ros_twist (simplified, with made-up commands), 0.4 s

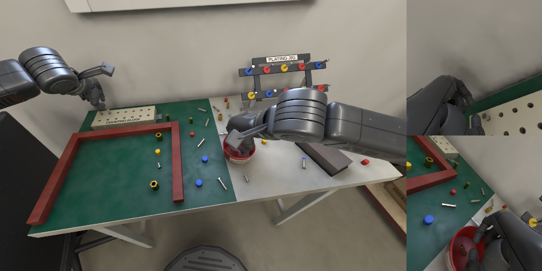R 441 -47 39, 0 0 -100, 86 50 0, 2, tips 17 34 106, 19 58 108, 6 45 63, -10 42 56, -22 42 50. L 550 412 64, 9 5 -99, -88 -46 -10, 7, tips 18 -31 106, 18 -63 107, 6 -43 74, -10 -40 66, -22 -39 60. Base. Camera 160 11 406, 64 9 -76, 12 -99 -2

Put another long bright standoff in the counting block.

right_twist: {linear: {x: 0.010, y: 0.007, z: 0.049}, angular: {x: 0.00, y: 0.00, z: -0.16}}
right_gripper: {position: 0.007}
right_thumb: {thumb_x: 0.000, thumb_y: -0.003, thumb_z: 0.000}
right_index: {index_x: -0.003, index_y: 0.009, index_z: 0.000}
right_middle: {middle_x: 0.000, middle_y: -0.004, middle_z: 0.022}
right_ring: {ring_x: 0.001, ring_y: -0.005, ring_z: 0.016}
right_little: {little_x: -0.001, little_y: -0.004, little_z: 0.014}
left_twist: {linear: {x: 0.000, y: 0.000, z: 0.000}, angular: {x: 0.00, y: 0.00, z: 0.00}}
left_gripper: {position: 0.007}
left_thumb: {thumb_x: 0.000, thumb_y: 0.000, thumb_z: 0.000}
left_index: {index_x: 0.000, index_y: 0.000, index_z: 0.000}
left_middle: {middle_x: 0.000, middle_y: 0.000, middle_z: 0.000}
left_ring: {ring_x: 0.000, ring_y: 0.000, ring_z: 0.000}
left_little: {little_x: 0.000, little_y: 0.000, little_z: 0.000}
cmd_vel: {linear: {x: 0.000, y: 0.000}, angular: {z: 0.000}}
